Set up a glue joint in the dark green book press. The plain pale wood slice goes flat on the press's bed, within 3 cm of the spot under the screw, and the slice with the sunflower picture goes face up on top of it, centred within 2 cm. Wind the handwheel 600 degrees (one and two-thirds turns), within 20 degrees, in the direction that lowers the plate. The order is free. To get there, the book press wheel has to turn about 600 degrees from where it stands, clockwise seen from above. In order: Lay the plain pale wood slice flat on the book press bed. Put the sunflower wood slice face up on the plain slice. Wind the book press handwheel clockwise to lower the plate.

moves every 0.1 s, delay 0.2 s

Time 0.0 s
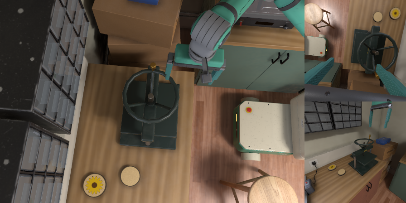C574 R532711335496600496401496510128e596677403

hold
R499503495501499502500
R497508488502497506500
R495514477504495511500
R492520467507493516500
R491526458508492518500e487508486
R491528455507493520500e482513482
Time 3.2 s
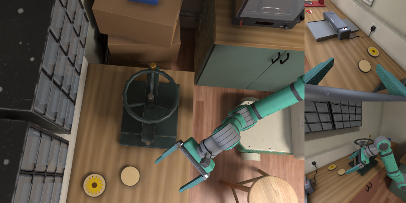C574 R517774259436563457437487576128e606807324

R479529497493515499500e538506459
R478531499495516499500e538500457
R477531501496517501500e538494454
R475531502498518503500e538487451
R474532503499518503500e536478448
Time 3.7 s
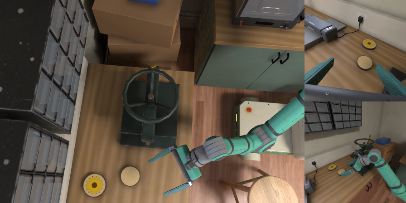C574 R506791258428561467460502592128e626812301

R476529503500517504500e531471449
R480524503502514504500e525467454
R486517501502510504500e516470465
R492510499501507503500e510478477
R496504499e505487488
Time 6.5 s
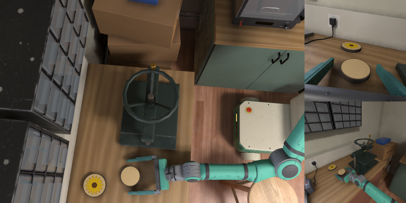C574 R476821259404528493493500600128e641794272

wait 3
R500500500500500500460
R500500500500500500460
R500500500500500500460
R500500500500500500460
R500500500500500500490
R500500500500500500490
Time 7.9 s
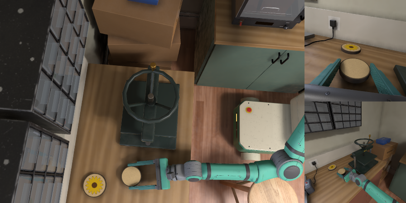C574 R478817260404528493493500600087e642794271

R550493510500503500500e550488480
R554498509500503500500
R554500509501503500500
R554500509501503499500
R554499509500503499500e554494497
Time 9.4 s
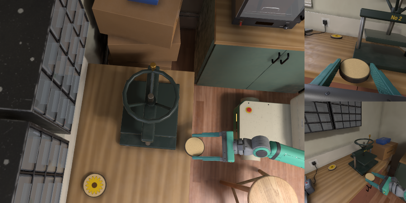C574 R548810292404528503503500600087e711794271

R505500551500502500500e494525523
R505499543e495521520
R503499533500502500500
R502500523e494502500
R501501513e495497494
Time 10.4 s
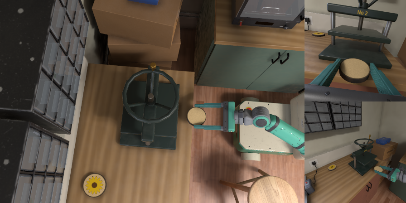C574 R551810327404527508508500600087e707809284

R491501500
R481502501e479508501
R470502503e468512502
R463502504e460513504
R459503504e458512505
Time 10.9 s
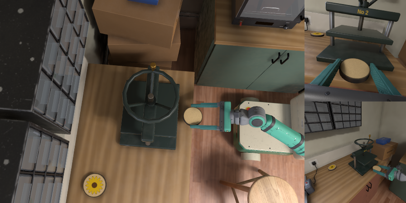C574 R547811327404528508508500600087e703811284

R458503504e458511506
R458502504e458509507
R458502504e459507507
R458503504e460504507
R460502503e462502507
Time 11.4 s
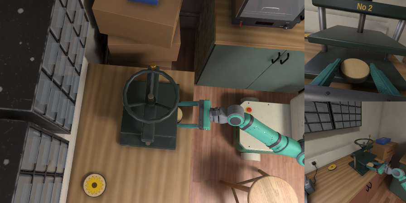C574 R523812329404528508508500600087e679816286

R465502503e468501506
R472503502e475500505
R480504501e483500504
R488504501e490500503
R494502500e496501502
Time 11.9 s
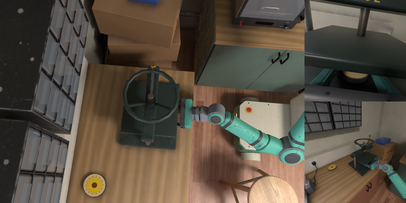C574 R503814331404528508508500600087e659817288

Re499501501
hold
R500500500500500500500
R500501500500500500521
hold
hold
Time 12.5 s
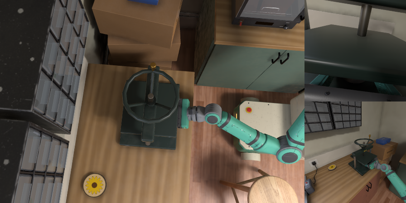C574 R501815331404528508508500600087e657817289

hold
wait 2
R510497499
R521495498
R532494498e529502495
R541493497500500499500e536500494
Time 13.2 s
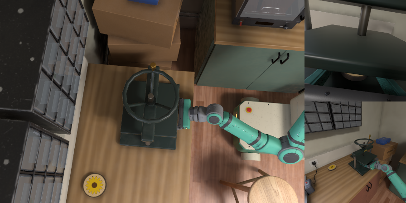C574 R504814331404527508508500600108e658817289

R547491496500500497500e540496490
R550491496500501497500e542491487
R551491495500501497500e543488486
R549492492500500496500e543484485
R542493481500499496500e540477480
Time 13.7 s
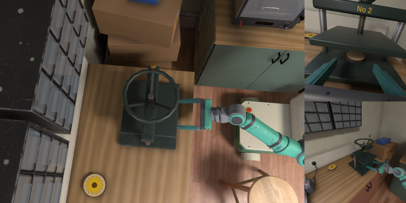C574 R526810329405530508508500600108e679816285

R533494469500499496520e536470476
R517497458500498496500e525468473
R502499451500498496500e512468473
R494500448500498497500e505469474
R492501447500497497500e502470477
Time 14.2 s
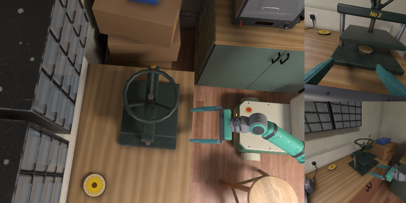C574 R546807313407536505505499600128e699803275

R491501448500496497500
R490501448500496498500
R487501450500496498500e493473481
R482501452500496497500e486475483
R475500455500496497500e476480484
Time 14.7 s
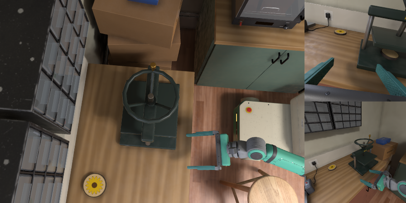C574 R541807286409541500500499600128e700786262

R468501460500496497500e468484486
R462501467500495497500
R457501474500495497500
R453501483500496498500
R450501489500496498500
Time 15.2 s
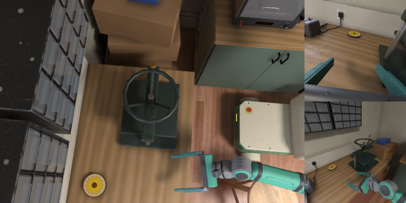C574 R526808263411546494492498600128e685774253

R449502494499495498500e446501506
R449502497499496498500e446502509
R449502498500496498500
R449501497500496498500
R449502498499496498500
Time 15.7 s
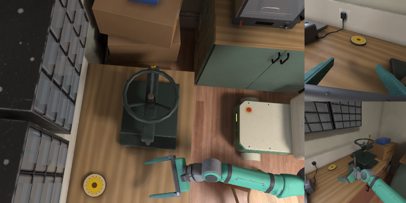C574 R496808256415550488485498599128e656770253

R449502498499496499500
R450502498500496499500
R452501497500496498500
R458501498499496498500
R466502499499497499500
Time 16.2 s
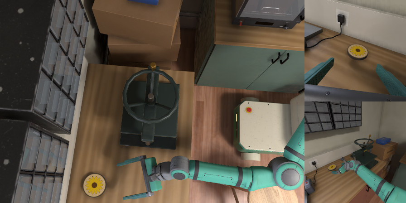C574 R467809254417553482478498597128e626764262

R476502499499498500500
R485502499
R493502500499499499500
R498501500
R500500500500500500500
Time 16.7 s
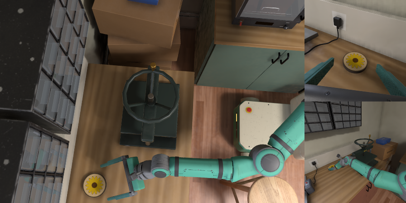C574 R453809253419554478474500597128e607759273

R500500500
hold
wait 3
R500501501
hold
hold
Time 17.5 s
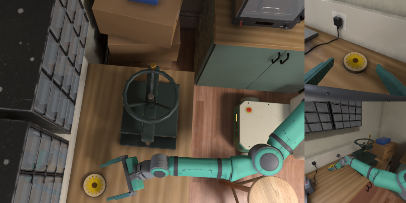C574 R452809253419555478474500597128e606758274

hold
R496502499499500503500
R491506497498500507500
R486511496498500510500
R483512494497499512500
R482513495496499512500
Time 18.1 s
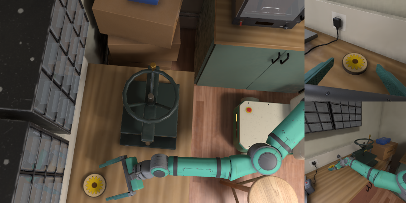C574 R450811253417550477474500597128e606761275

R484513496496500511500
R486514496498500509500
R488514496499500506500
R490511497499500504500
R493508498499499502500
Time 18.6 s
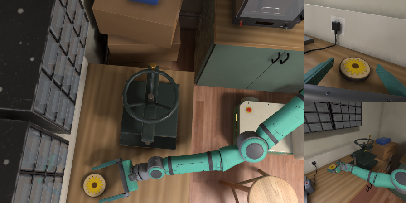C574 R441818250408532475474500597128e599773289

R496504499499499501500
hold
hold
R500500500
R500500500500500500460
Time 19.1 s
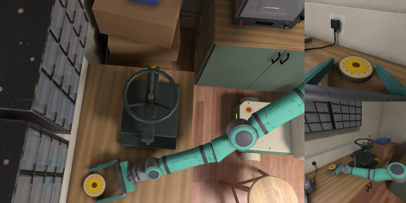C574 R438822250407528475474500596128e591772300

R500500500500500500460
R500499500500500500460
R500499500500500500490
R501499500500500500490
R503492503500500500490
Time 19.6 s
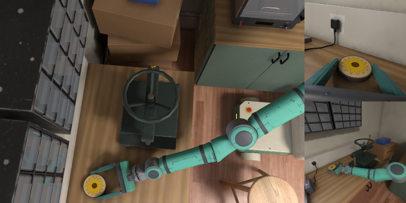C574 R438822250407528475474500596102e591772300

R508483504
R518480505500501500500
R526481507500502500500
R532485508500503500500
R540491510500504500500
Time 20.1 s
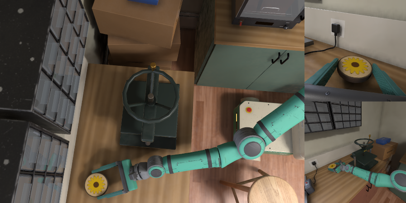C574 R443816251408528474473500596102e602777289

R549496511501504500500e555524474
R552498512501504500500e556523478
R552498512500504500500e554516480
R552499512500504499500e553512483
R551499512501504499500e552509485
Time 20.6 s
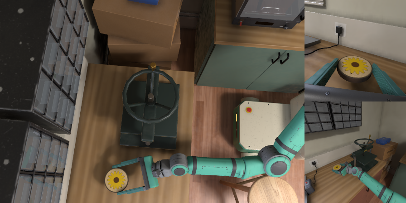C574 R463811256407529479478500597102e630789273

R551499512501505499500e552506487
R552499511500505500500e552504489
R552499511500504500500e552501491
R551499512500504499500e551499493
R551499514501504499500
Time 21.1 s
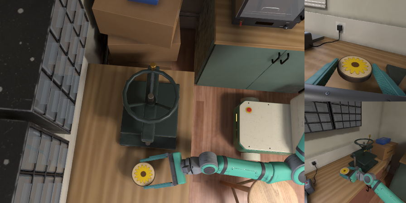C574 R495809263405529486485500599102e659795266

R550499516501505499500
R549499521500505500500
R546500526500505500500e546499505
R542500533501505500500e540502509
R538500538501505499500e535503511
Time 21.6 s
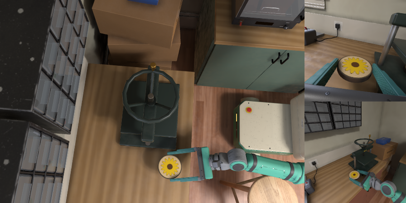C574 R524807271405529492492500600102e688795265

R532501542500504500500e529506513
R527501546500504500500e523509515
R522502550500505500500e516513518
R518502552500505500500e511516519
R516502552501504500500e508517520
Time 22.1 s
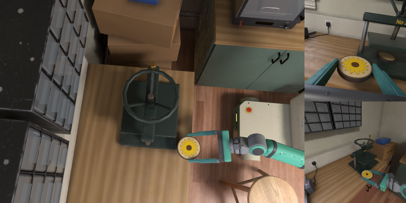C574 R544806293404528499499500600102e706799273

R515501549501504500500
R512500542500504500500e502505506
R510501534500503500500e500502503
R507501524
R504500515
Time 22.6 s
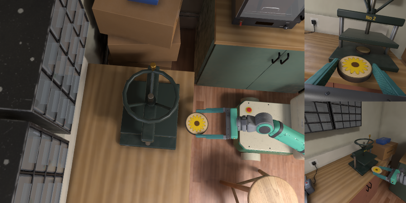C574 R553807319404528506506500600102e710807283

R502500507500501500500
hold
hold
hold
hold
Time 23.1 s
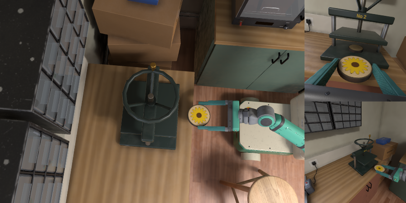C574 R555807327404528508508500600102e711808284

R490501501
R480501502
R470502503e467513502
R462503503e460516505
R458503504e456515506
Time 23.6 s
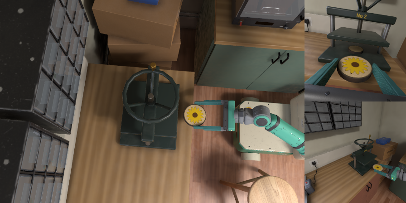C574 R549807327404528508508500600102e705810284

R458503504e457512507
R458503504e458510507
R457503503e458508507
R457503503e459505507
R459503503e462503507
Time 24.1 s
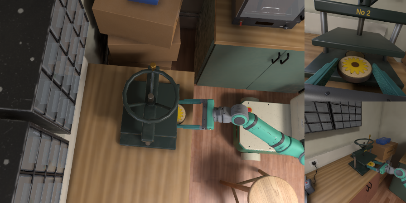C574 R526809329404528508508500600102e681816286

R465502503
R471502503
R480504501
R488505500
R494503500
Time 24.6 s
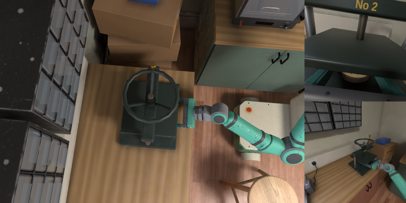C574 R506811331404528508508500600102e661817288

hold
hold
hold
R500501500500500500520
hold
hold
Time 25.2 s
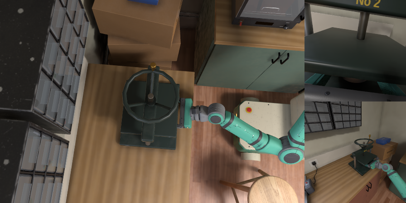C574 R504812331404527508508500600104e659817289

hold
R505498500
R512497499
R523496498e521503499
R533494497500500499500e530503498
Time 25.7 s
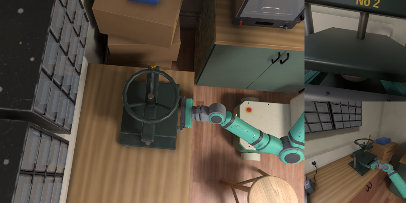C574 R505812331404527508508500600122e659817289

R540493497e536499495
R544494496500500498500e539495491
R546495496e541492490
R545495496500500497500e541490490
R541496496e536488490
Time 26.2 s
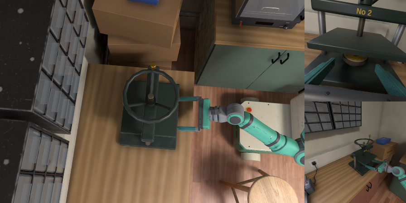C574 R524809329404529508508500600122e677817287

R534497498500501498500e531488491
R525498498500501498500e523490493
R517498498
R510499499
hold
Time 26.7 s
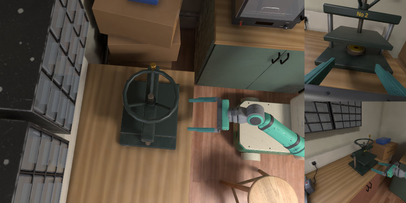C574 R545807328406532508508500600122e696812283

hold
hold
R497491501499502498460
R494481503499504496460
R492470505500506495460e467473467
R490460506500508494484e459462461
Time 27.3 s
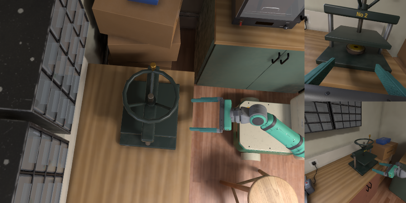C574 R547806327406533508509500600122e696809280

R490454508499508494500
R491451509499507494500
R493450510499505495500
R495450510499503495500e458448477
R498451510499501495500e460449483
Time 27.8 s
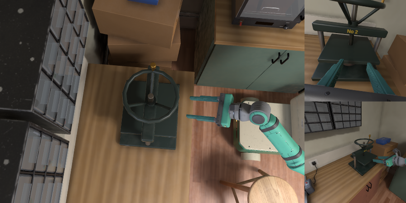C574 R541783331413544521523499597070e673786259

R500451510499500496500e462447487
R502451511498498496500e463445491
R503451511499496496500e463443496
R503451513499494497500
R501453514499493497500
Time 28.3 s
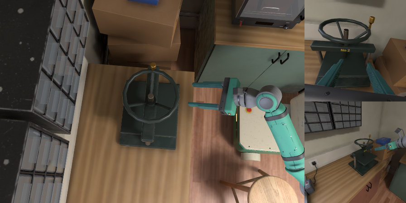C574 R541755337418553520524500597070e650755249

R493456518499492497500
R482462521499492498500
R470475523500491499500
R463488523500491500500
R464497520500494501500
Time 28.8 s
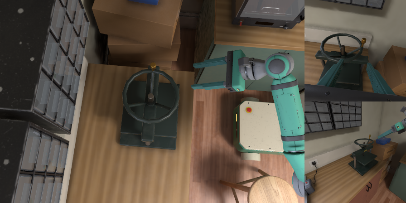C574 R538730346419558508510500599070e627722255

R470503515500496502500
R478505509500497502500
R486503506500498501500
R493502502
R498501501
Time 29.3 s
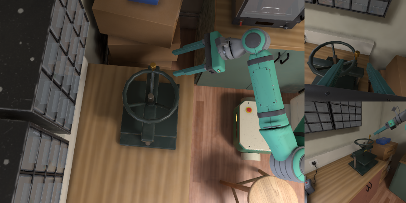C574 R521728356418558499499500600070e608715268

hold
hold
R490505500500500500486
R480510500e495504503
R470515499
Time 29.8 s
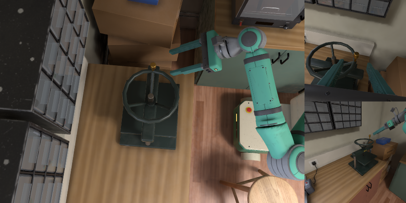C574 R519729356418557499498500600070e607715269

R465518498
R464519499
R468516500
R476512500
R484507500
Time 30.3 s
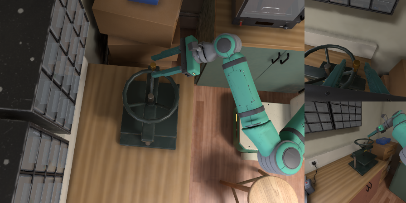C574 R501738356418558498498500600056e602720273

R493503500
R498501500
hold
R500500500500500500460
R500500500500500500460
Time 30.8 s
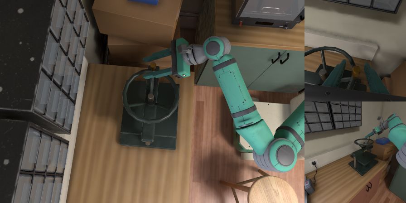C574 R495741356418558499498500600056e600723275

R500500500500500500460
hold
hold
hold
R513500495
R527500491
